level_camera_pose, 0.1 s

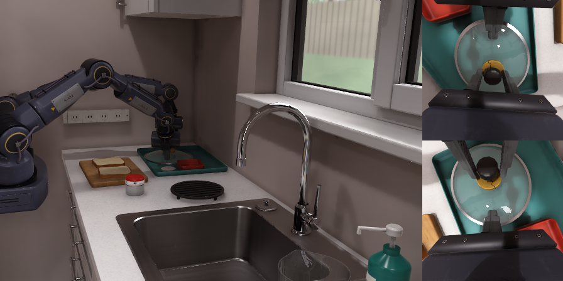R -165 490 1828, 0 86 51, 100 0 -1, 0. L -166 459 1914, 0 100 0, -100 0 6, 46. Base. Camera 521, 1 22 97, 100 -3 0
R459622707500586551600500499000 L459615728500600500400500506046 B500500500

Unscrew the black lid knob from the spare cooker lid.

R459623707500586550600500500000 L459615729500600500414500552046
